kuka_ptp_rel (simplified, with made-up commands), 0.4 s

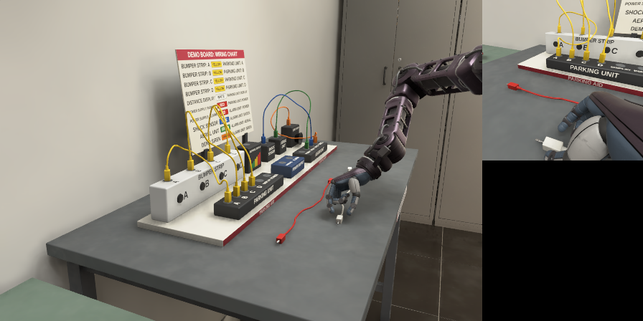R joints 42 83 -91 130 -13 -37 143, 380 -227 27, 25 57 -79, 90 -43 -3, 16, tips 13 19 104, 13 59 105, 5 37 62, -8 34 55, -18 33 50. Torso joints 671. Base. Camera 678 664 396, -6 -96 -26, -100 7 -1

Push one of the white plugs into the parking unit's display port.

PTP_REL {A1 -1.34, A2 -2.07, A3 0.05, A4 -2.33, A5 -2.13, A6 0.03, A7 1.53}
GRIP(16.2)
